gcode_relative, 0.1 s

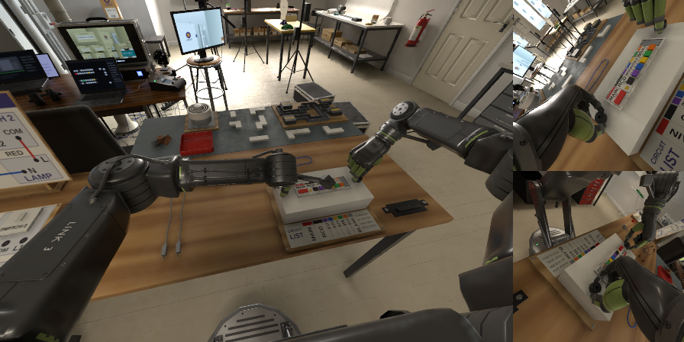R 456 -423 96, 0 1 -100, -34 94 1, 8, tips 14 31 124, 18 65 125, 7 43 68, -10 40 60, -21 40 55. L 443 -162 95, 1 1 -100, -91 41 0, 8, tips 12 -30 124, 21 -63 125, 6 -44 68, -10 -40 60, -21 -40 54. Camera 103 -16 565, 68 -11 -73, -16 -99 0

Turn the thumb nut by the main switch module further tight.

T1 G91 G1 X0.2 Y0.1 Z0.5 A-0.1 B0.1 C-10.5 S0.0
T1 M100 (middle) 0.0 0.0 -1.5
T1 M100 (ring) 0.0 0.4 -1.3
T2 G91 G1 X0.0 Y0.0 Z0.0 A0.1 B0.0 C-7.3 S0.0
